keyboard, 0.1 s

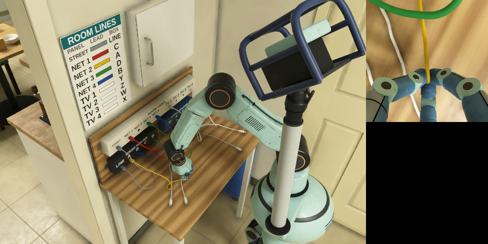R 10 1151 975, 21 94 27, 78 0 -62, 0, tips 0 -6 147, 5 4 148, -5 5 148. Base. Camera 1200, 0 64 76, 100 1 0

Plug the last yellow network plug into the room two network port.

> a4 f6 s8 k1 z5
